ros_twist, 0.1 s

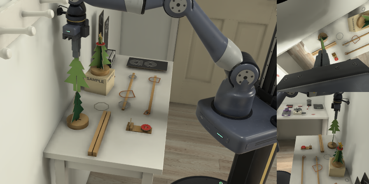R 607 -279 315, 0 -1 -100, -71 -70 1, 2. Base. Camera 960 840 867, -42 -75 -52, -89 45 8

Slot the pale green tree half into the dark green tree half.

twist: {linear: {x: -0.003, y: -0.003, z: -0.083}, angular: {x: 0.01, y: -0.08, z: 0.00}}
gripper: {position: 0.000}
cmd_vel: {linear: {x: 0.000, y: 0.000}, angular: {z: 0.00}}
